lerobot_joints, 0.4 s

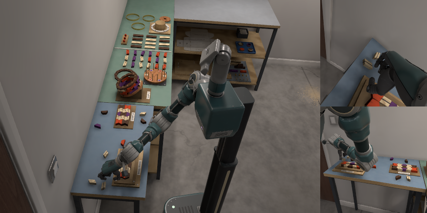R joints 30 7 -49 89 -4 -83 59, 558 44 38, 0 2 -100, 98 -18 0, 19, tips 16 23 106, 17 70 108, 6 44 72, -10 41 63, -22 39 57. Torso joints 826. Base. Camera 570 1023 1433, -18 -72 -67, -98 20 5
{"j1.pos": 29.8, "j2.pos": 6.9, "j3.pos": -49.1, "j4.pos": 88.8, "j5.pos": -4.2, "j6.pos": -83.3, "j7.pos": 59.2, "grip.pos": 20, "thumb_x.pos": 16.4, "thumb_y.pos": 22.8, "thumb_z.pos": 106.4, "index_x.pos": 16.9, "index_y.pos": 70.4, "index_z.pos": 107.8, "middle_x.pos": 6.1, "middle_y.pos": 43.6, "middle_z.pos": 72.3, "ring_x.pos": -9.7, "ring_y.pos": 40.6, "ring_z.pos": 62.8, "little_x.pos": -22.0, "little_y.pos": 39.2, "little_z.pos": 57.1, "t1.pos": 825.9, "forward.pos": 0.0, "left.pos": 0.0, "turn_left.pos": 0.0}

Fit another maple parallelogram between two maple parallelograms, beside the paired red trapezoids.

{"j1.pos": 34.0, "j2.pos": 3.1, "j3.pos": -49.5, "j4.pos": 77.8, "j5.pos": -4.8, "j6.pos": -77.6, "j7.pos": 57.9, "grip.pos": 20, "thumb_x.pos": 16.5, "thumb_y.pos": 23.3, "thumb_z.pos": 106.6, "index_x.pos": 16.9, "index_y.pos": 70.4, "index_z.pos": 107.6, "middle_x.pos": 6.1, "middle_y.pos": 43.3, "middle_z.pos": 73.7, "ring_x.pos": -9.7, "ring_y.pos": 40.6, "ring_z.pos": 65.9, "little_x.pos": -20.9, "little_y.pos": 39.0, "little_z.pos": 58.6, "t1.pos": 825.9, "forward.pos": -0.1, "left.pos": 0.1, "turn_left.pos": 0.0}
